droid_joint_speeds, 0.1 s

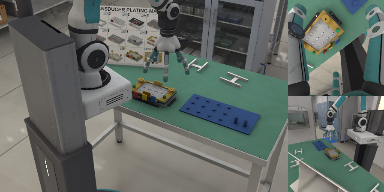R joints 3 3 136 0 41 168, 412 -15 184, 0 0 -100, -99 -17 0, 158, tips 0 -90 147, 85 -28 147, 53 73 147, -53 73 147, -85 -28 147. Torso joints 715. Base. Camera -474 -977 919, 52 65 -56, 78 -63 -1

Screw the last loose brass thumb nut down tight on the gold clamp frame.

done
